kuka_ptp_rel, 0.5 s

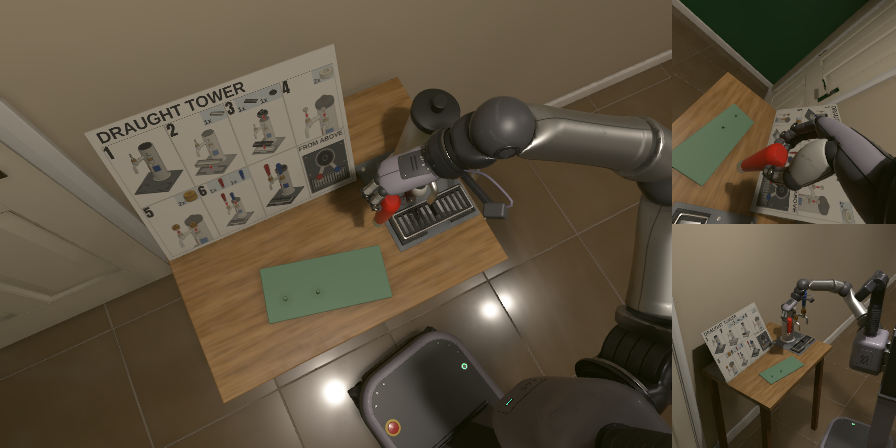R joints 125 34 84 89 -58 -67 -4, 486 18 1069, 1 1 -100, 49 87 1, 26, tips 13 20 104, 20 59 105, 6 58 105, -8 36 47. Torso joints 647. Base. Camera 371 255 1668, 21 -24 -95, -60 -80 7

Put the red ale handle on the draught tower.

PTP_REL {A1 -0.16, A2 -2.14, A3 6.44, A4 -23.83, A5 8.60, A6 -22.48, A7 -27.09}
GRIP(11.1)
